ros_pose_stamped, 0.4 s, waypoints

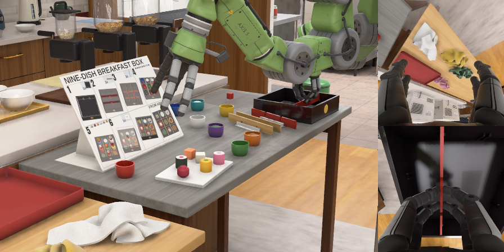R 420 -515 59, 0 0 -100, 100 -2 0, 0, tips 19 -6 146, 18 9 146, -18 8 146, -18 -7 146. L 254 633 322, 27 26 -93, -69 72 0, 126, tips 18 74 147, 18 -74 147, -18 -74 147, -18 74 147. Base. Camera -495 1686 642, 53 -80 -28, -84 -55 0
right_pose: {position: {x: 0.4202, y: -0.5151, z: 0.0589}, orientation: {x: 0.715, y: 0.699, z: -0.002, w: 0.001}}
right_gripper: {position: 0.0000}
right_thumb: {thumb_x: 0.0185, thumb_y: -0.0057, thumb_z: 0.1460}
right_index: {index_x: 0.0184, index_y: 0.0086, index_z: 0.1462}
right_middle: {middle_x: -0.0184, middle_y: 0.0075, middle_z: 0.1457}
right_ring: {ring_x: -0.0184, ring_y: -0.0069, ring_z: 0.1457}
left_pose: {position: {x: 0.2541, y: 0.6326, z: 0.3223}, orientation: {x: -0.368, y: 0.910, z: 0.071, w: 0.178}}
left_gripper: {position: 0.1261}
left_thumb: {thumb_x: 0.0184, thumb_y: 0.0740, thumb_z: 0.1466}
left_index: {index_x: 0.0184, index_y: -0.0741, index_z: 0.1465}
left_middle: {middle_x: -0.0184, middle_y: -0.0741, middle_z: 0.1465}
left_ring: {ring_x: -0.0184, ring_y: 0.0741, ring_z: 0.1465}
base: {forward: 0.0000, left: 0.0000, turn_left: 0.000}

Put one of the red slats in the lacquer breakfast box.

right_pose: {position: {x: 0.4194, y: -0.5153, z: 0.0555}, orientation: {x: 0.714, y: 0.700, z: -0.002, w: 0.002}}
right_thumb: {thumb_x: 0.0184, thumb_y: 0.0181, thumb_z: 0.1311}
right_index: {index_x: 0.0184, index_y: -0.0273, index_z: 0.1212}
right_middle: {middle_x: -0.0184, middle_y: -0.0264, middle_z: 0.1237}
right_ring: {ring_x: -0.0184, ring_y: 0.0252, ring_z: 0.1247}
left_pose: {position: {x: 0.2544, y: 0.6327, z: 0.3222}, orientation: {x: -0.368, y: 0.910, z: 0.071, w: 0.177}}
base: {forward: 0.0001, left: 0.0001, turn_left: 0.000}
